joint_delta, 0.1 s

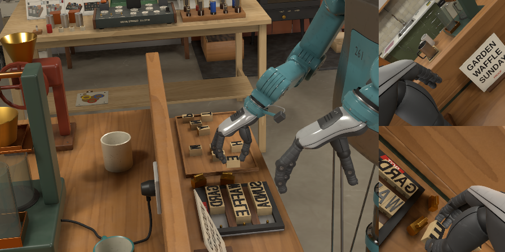R joints 8 33 -41 123 -5 -84 60, 379 -195 67, 2 -1 -100, 98 -21 2, 31, tips 16 24 124, 21 69 125, 4 70 126. L joints 52 84 -43 126 74 -65 28, 416 341 312, 0 0 -100, -97 26 0, 96, tips 15 12 123, 21 -106 124, 4 -106 125. Torso joints 445. Base. Camera 834 1123 853, -23 -87 -44, -96 28 -5

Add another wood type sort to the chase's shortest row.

R552420467439468481486486t501515496i500490498m500495498 L500500500500501501500500 B500500500
